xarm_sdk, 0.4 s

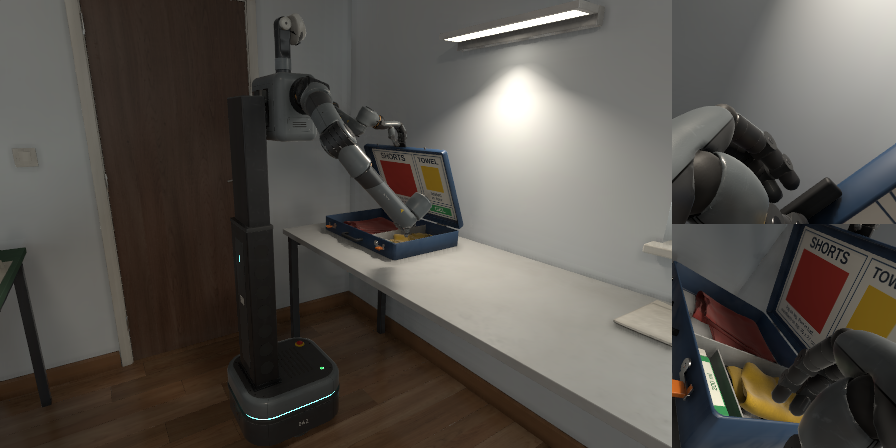R 361 -405 160, 25 36 -90, 53 73 43, 39, tips 17 19 123, 26 75 125, 6 75 124, -15 75 121. L 620 -43 463, 49 -2 -87, -87 1 -49, 19, tips 17 -29 123, 25 -64 125, 6 -64 124, -14 -64 121. Base. Camera -612 -1503 561, 50 83 -26, 86 -51 0
right.set_servo_cartesian([361.1, -404.9, 159.7, 154.2, -0.4, 144.2])
right.set_gripper_position(350)
right.move_thumb(17.0, 18.8, 123.4)
right.move_index(26.1, 74.6, 124.7)
right.move_middle(5.6, 74.9, 124.4)
right.move_ring(-15.1, 75.5, 121.3)
left.set_servo_cartesian([620.1, -43.2, 463.3, -150.8, -0.5, -91.3])
left.set_gripper_position(165)
left.move_thumb(16.6, -28.8, 123.4)
left.move_index(25.0, -63.9, 124.7)
left.move_middle(5.6, -63.9, 124.2)
left.move_ring(-14.1, -64.2, 121.3)
base.move(0.0, 0.0, 0.0)

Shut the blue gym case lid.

right.set_servo_cartesian([361.1, -405.1, 159.4, 154.3, -0.4, 144.2])
right.move_thumb(17.1, 18.6, 123.4)
right.move_index(26.1, 74.5, 125.0)
right.move_middle(5.6, 74.5, 124.6)
right.move_ring(-15.6, 75.7, 121.3)
left.set_servo_cartesian([599.2, -44.7, 452.7, -150.2, -0.3, -91.7])
left.set_gripper_position(230)
left.move_thumb(16.7, -24.9, 123.3)
left.move_index(25.0, -67.9, 124.7)
left.move_middle(5.6, -69.3, 124.2)
left.move_ring(-14.1, -68.2, 121.3)
